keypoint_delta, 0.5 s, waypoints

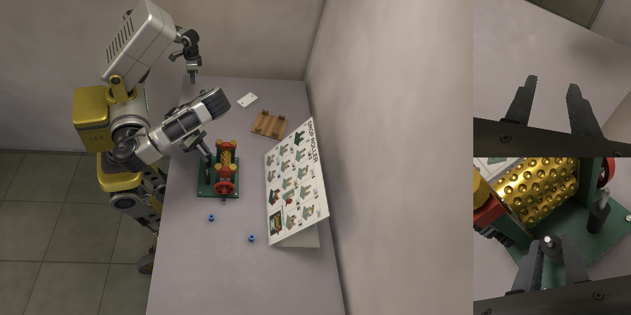R -55 1076 793, 61 71 -36, -51 0 -86, 22. L -145 1014 1197, 0 100 0, -15 0 99, 36. Base. Camera 1166, 5 80 59, 100 -6 0

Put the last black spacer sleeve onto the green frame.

R500515500508500513493501487 L500500500500500500500500500 B500500500
